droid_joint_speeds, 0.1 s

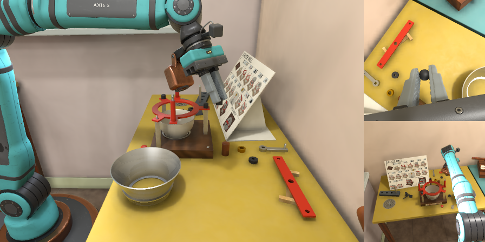R joints 61 2 90 -24 65 -132, 328 -656 249, -13 -52 -84, -97 23 1, 16. Base. Camera -187 -900 455, 74 51 -43, 56 -83 -2

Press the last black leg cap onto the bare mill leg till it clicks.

[-0.27, -0.37, 0.31, -0.09, 0.17, 0.24, 1.00, 0.000, 0.000, 0.00]
